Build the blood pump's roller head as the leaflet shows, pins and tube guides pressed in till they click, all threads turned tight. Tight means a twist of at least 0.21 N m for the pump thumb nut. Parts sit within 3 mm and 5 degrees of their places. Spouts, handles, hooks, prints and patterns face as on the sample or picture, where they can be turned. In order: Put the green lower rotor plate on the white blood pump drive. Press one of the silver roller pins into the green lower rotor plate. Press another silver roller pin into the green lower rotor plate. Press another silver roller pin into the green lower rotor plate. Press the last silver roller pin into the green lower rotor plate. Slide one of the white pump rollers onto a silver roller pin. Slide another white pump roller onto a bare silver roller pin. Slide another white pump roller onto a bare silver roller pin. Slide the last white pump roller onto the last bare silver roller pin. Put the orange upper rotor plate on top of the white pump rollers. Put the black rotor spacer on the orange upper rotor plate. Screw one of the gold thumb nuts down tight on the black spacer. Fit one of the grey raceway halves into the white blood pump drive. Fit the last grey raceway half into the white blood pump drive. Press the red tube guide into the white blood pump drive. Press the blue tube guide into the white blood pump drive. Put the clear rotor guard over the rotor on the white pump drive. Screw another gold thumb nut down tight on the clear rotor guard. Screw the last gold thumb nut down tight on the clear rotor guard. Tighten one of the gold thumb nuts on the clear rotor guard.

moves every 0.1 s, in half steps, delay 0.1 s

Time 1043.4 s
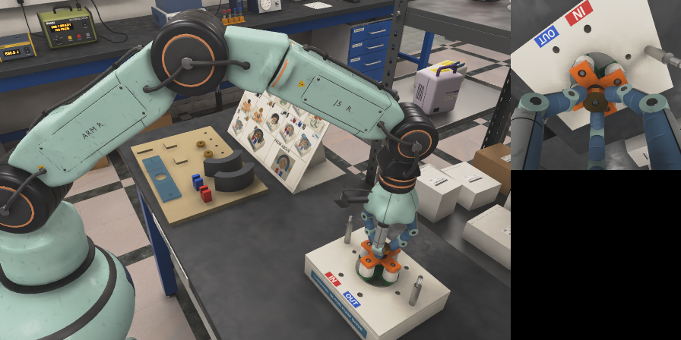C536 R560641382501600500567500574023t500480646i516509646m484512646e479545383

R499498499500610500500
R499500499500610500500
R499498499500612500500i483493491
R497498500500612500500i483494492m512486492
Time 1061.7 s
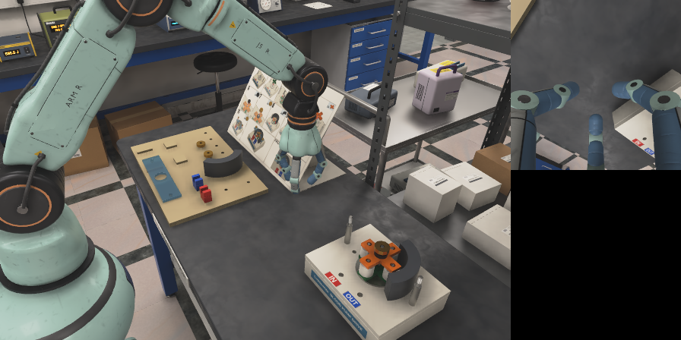C536 R519638435499600499567499425044t500470646i526515646m474515646e454527406

R422514575500524500500
R422512575500526500500
R421512577501526501500
R422514575501526501500
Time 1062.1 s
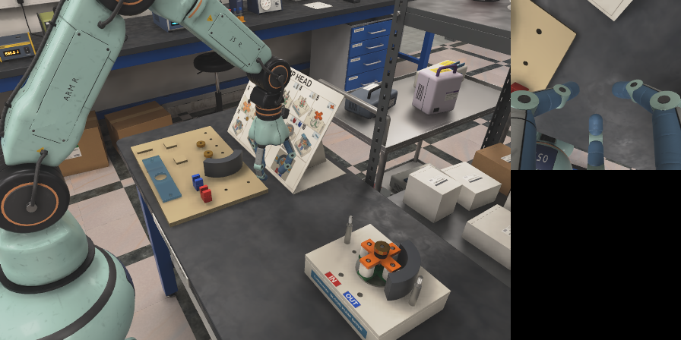C536 R501641452500600499551499414044t500470646i526515646m474515646e447525413

R424514574501526499500
R422514575500524500500
R421514577501526501500
R426518574503524500500
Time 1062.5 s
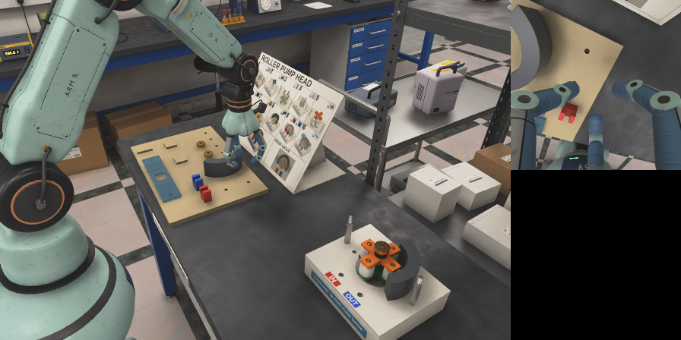C536 R484644469500600499534499406044t500470646i526515646m474515646e441525420

R428520569501522499500
R443524556500514500500
R460526540501506501500
R479518519
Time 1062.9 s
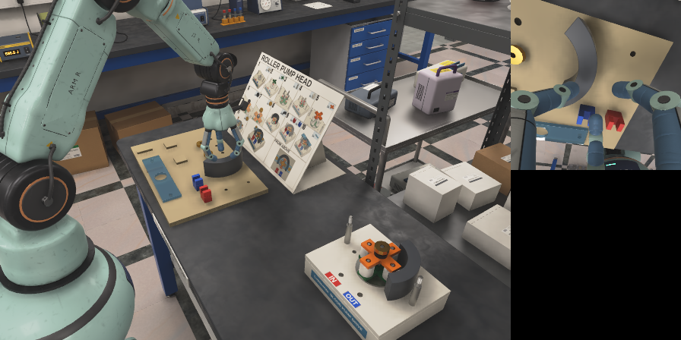C536 R471650481500600499523499403044t500470646i526515646m474515646e437528428

hold
hold
hold
R503516503
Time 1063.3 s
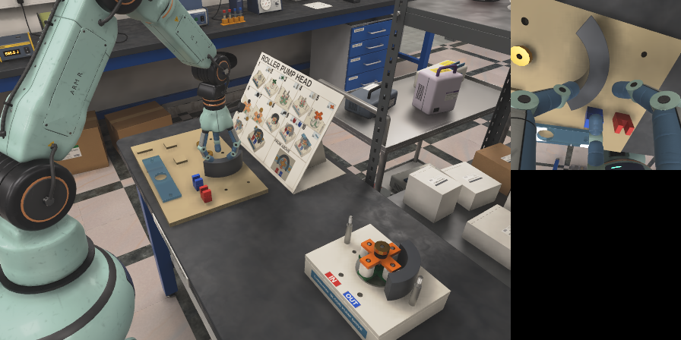C536 R471650482500600500523500403044t500470646i526515646m474515646e437529428

R507530504t500505500i496498500m503498500
R506534503
R501526501
R500516500t500504500i496498500m503498500
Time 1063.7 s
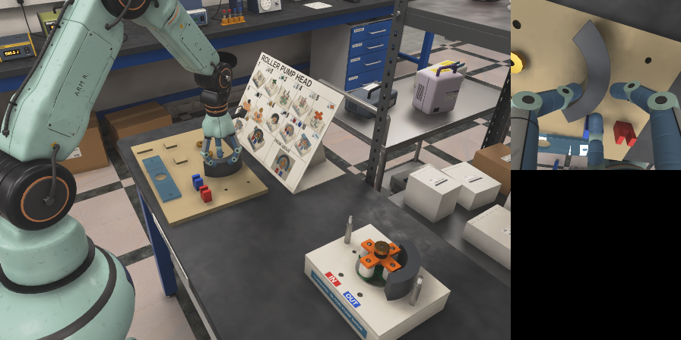C536 R472657482500600500523500403036t500475646i522513646m477513646e439532431

R500506500t500504500i496498500m503498500
Rt500504500i496498500m503498500
Rt500499500i496498500m504498500
Rt500506498i493495497m507496498
Rt500518491i479487487m521488488
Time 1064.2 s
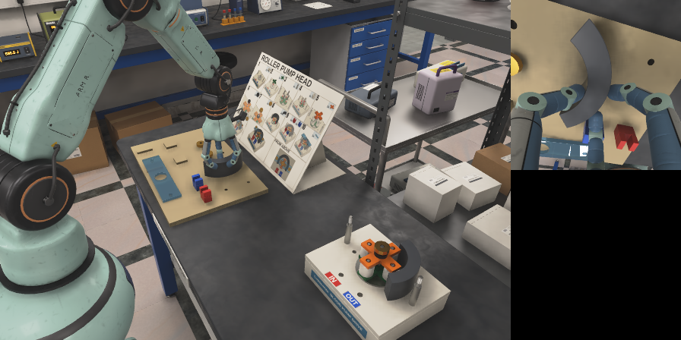C536 R472657482500600500523500403030t500476647i519512647m480512646e439532432

Rt500529483i469481476m531482477
Rt500531481i469480475m530480476
R501494499t500532481i477479480m522480481
R504476496i483477483m516478485
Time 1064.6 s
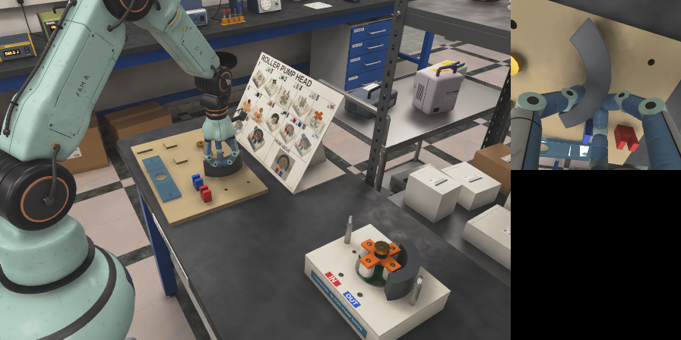C536 R471657482500600500523500403016t500479646i506511641m493511641e439532432

R510456490t500531482i485477484m514477485
R525448476500494500500i485476483m513477485
R540452466500486500500
R547462461500476500500t500532481i487476484m512477485
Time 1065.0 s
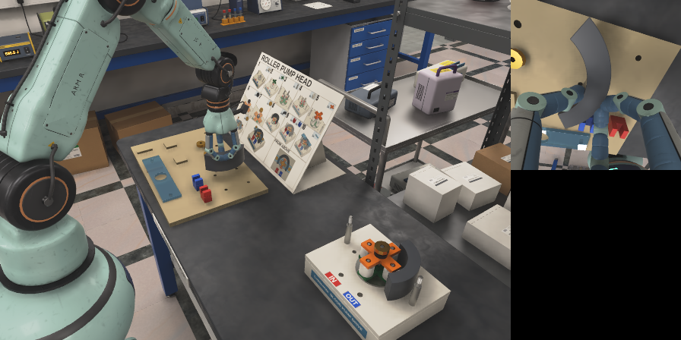C536 R475649479500600500527500404015t500478646i505511642m494511641e439527425

R547468461500468500500
R547472459500464500500t500532480i488475485m511476486
R548472457500464500500
R548476457499464499500i490475485m510476487
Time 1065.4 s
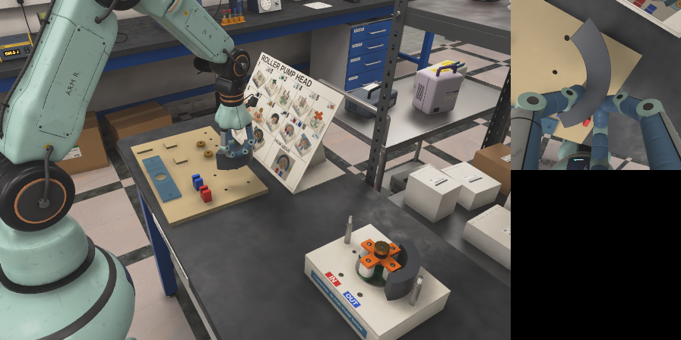C536 R486642470500600500549500413014t500478646i505510642m494510641e441524419

R547476459499464499500t500533480i491474486m509476487
R547476459500464500500
R547478459500464500500t500534479i492474486m507475488
R549478459500464500500i493474487
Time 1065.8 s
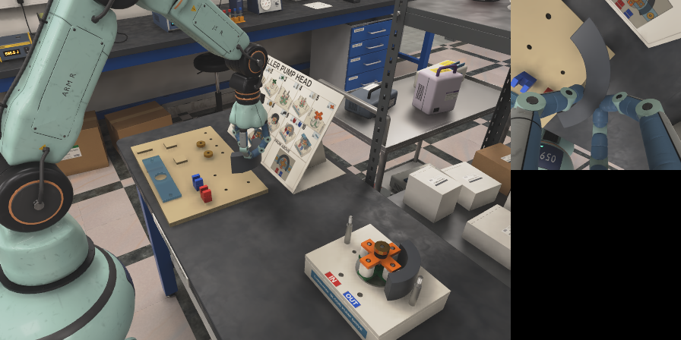C536 R496637460500600500571500429014t500477646i505510642m494510641e443523414

R549478459500464500500i494473487m506475489
R548478457500464500500
R547478459500464500500i495473488m505475489
R548476457499462499500t500534478m504474489
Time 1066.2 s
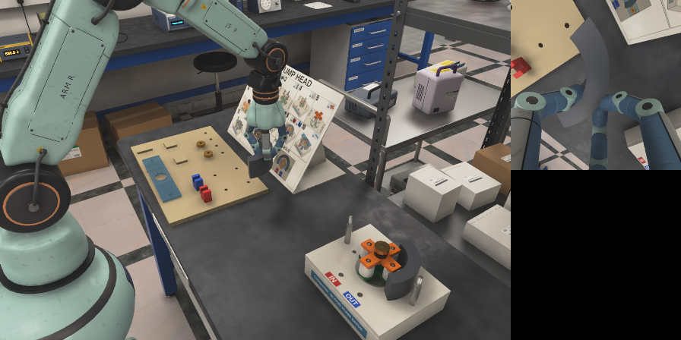C536 R507632451500600500587500451014t500477646i505509642m493509642e447523409

R548478457499462499500
R547478459500464500500
R547478459500466500500
R548478457500464500500
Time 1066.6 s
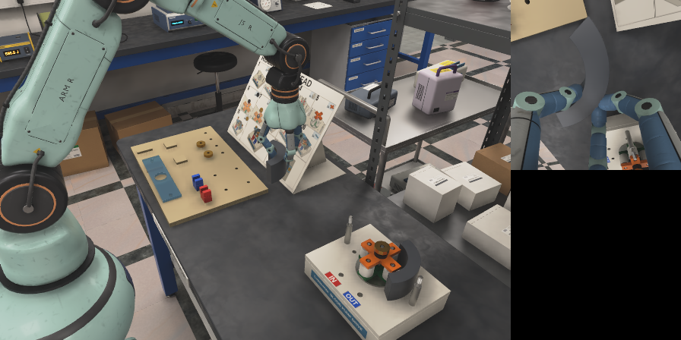C536 R517627442500600500597500477014t500476646i505509642m493508642e450524406

R548478457500464500500
R549476459500464500500
R548476460500464500500
R548478457500464500500t500536477i496474488
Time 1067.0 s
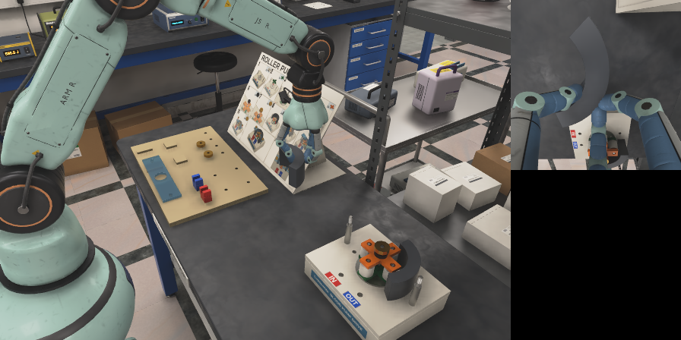C536 R528622432500600500600500505014t500476646i505508642m493508642e455526402

R548478457499464499500
R548478457499464499500
R547478459500464500500
R547478459500464500500m504476490
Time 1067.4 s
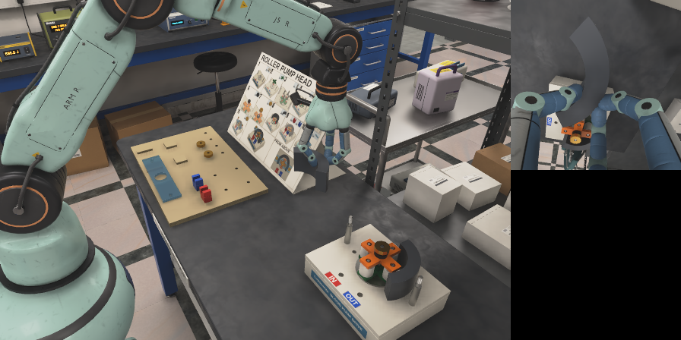C536 R538617423500600500595500532014t500476646i505508642m493508642e460528399

R548478457499464501500
R547478459500464500500
R548478457500464500500
R548478457500464500500
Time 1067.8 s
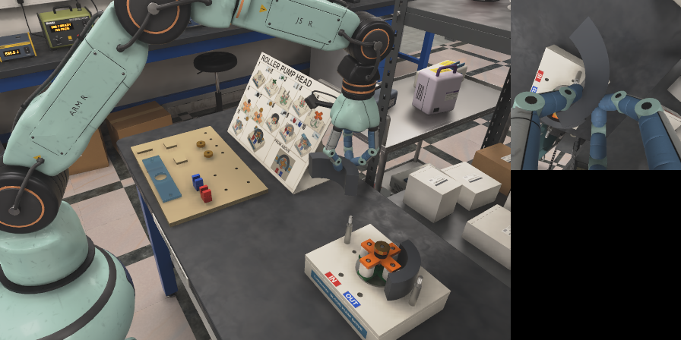C536 R549613414500600500582500557014t500476646i505509642m493508642e467534395

R548482460500464500500
R545500460499464499500t500536476i497474489m503476490
R541522464499464499500
R531542472500464500500
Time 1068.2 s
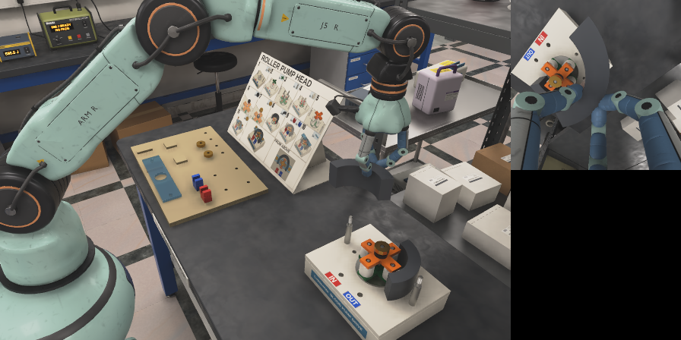C536 R559611404500600500564500577014t500476646i506509642m493509642e475541392

R521556481500464500500
R512562487500464500500
R508566491500464500500
R504568496500468500500
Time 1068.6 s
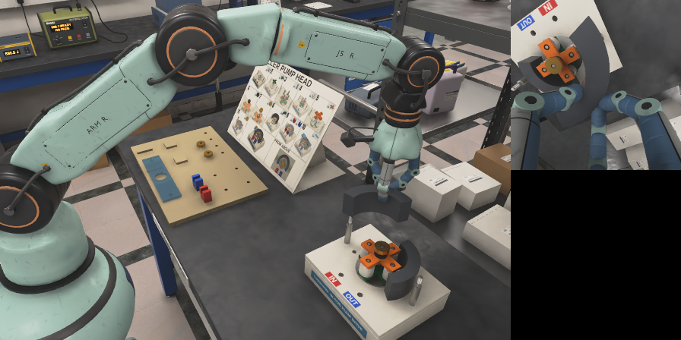C536 R563624400500600500540500592014t500476646i506509642m493509642e479547391

R503568497500476500500
R501568499500486500500
R501560499
R500536500
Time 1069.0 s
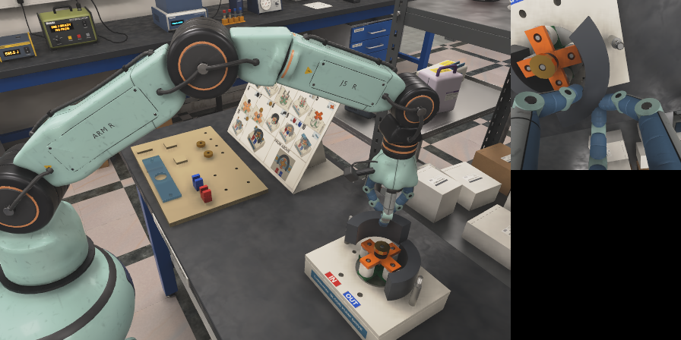C536 R564639400500600500525500597014t500476646i506509642m493509642e482552391

hold
hold
hold
R499500499
R499500499499496501500
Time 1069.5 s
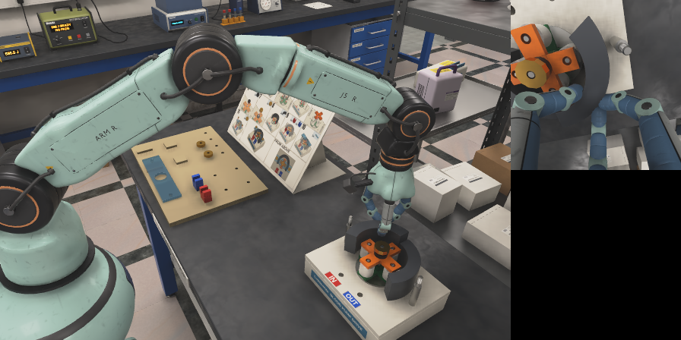C536 R564642400500600500525500597014t500476646i506509642m493509642e482552391

R497502497497494503500
R497502497499496501500
R499502499
R500504500
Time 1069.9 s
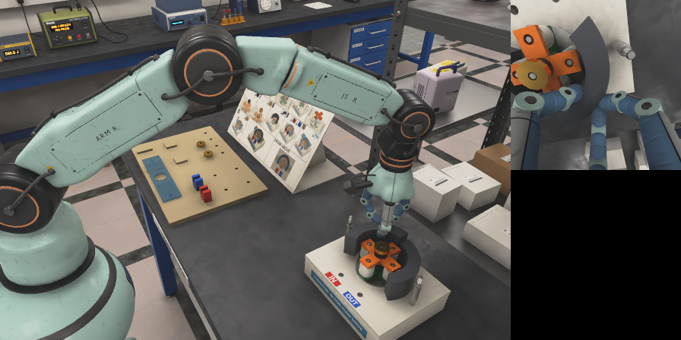C536 R564642399499600499523501597014t500476646i506509642m493509642e483553391

R500508500
R500508500
R500508500
R500508500
